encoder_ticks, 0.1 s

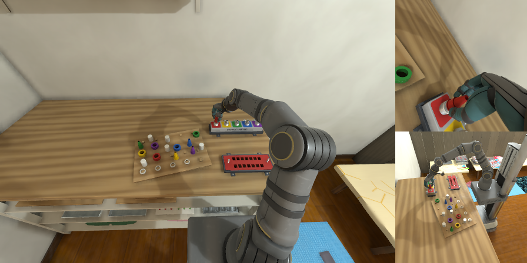R joints 28 27 35 88 0 33 -24, 594 41 89, 3 1 -100, 92 39 3, 18, tips 12 24 105, 20 54 106, 5 54 106. Torso joints 450. Base. Camera 21 156 584, 70 -2 -72, -3 -100 0
2372,2358,2443,3051,2045,2421,1770,18,12,24,105,20,54,106,5,54,106,450,0,0,2048

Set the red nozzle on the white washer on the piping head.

2375,2316,2466,3037,2064,2476,1764,41,13,11,104,20,66,105,5,67,105,450,0,0,2048
